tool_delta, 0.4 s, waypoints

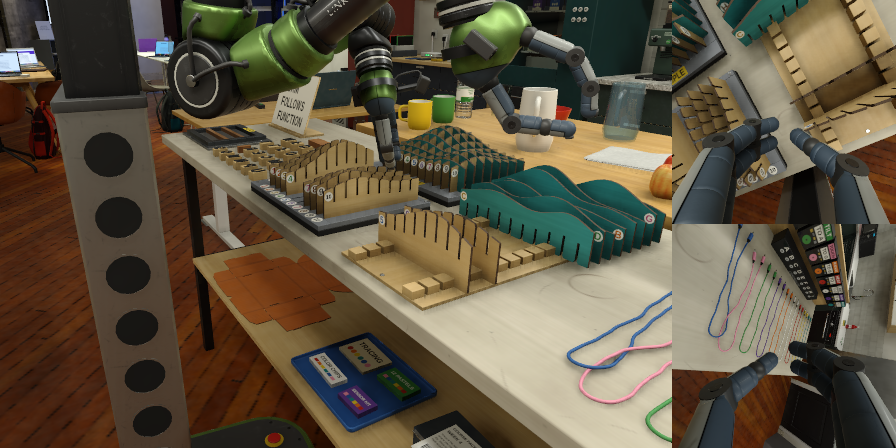R 245 95 551, 74 59 -32, 54 -81 -23, 12, tips 0 -15 145, 12 14 147, -12 14 147. L 92 226 896, 21 96 17, -6 18 -98, 12, tips 0 15 145, 12 -14 146, -12 -14 147. Base. Camera 381, 0 36 93, 100 1 0

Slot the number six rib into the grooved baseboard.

R500500500500500500501t500500500i500501500m500501500 L564570496488503566499t500499499i500500500m500500500 B500500500
